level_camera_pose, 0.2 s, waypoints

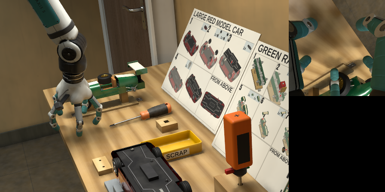R -276 589 1307, -16 96 23, -28 -26 92, 101, tips 0 -61 146, 57 -19 146, 36 50 146, -36 40 146, -57 -19 147. Base. Camera 628, -4 38 92, 99 11 0
R431647577484596523472474592101t500500500i500500500m500500500r500500500l500500500 B500500500

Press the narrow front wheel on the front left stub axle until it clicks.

R430648579483596522471474592106i500499500r498510501
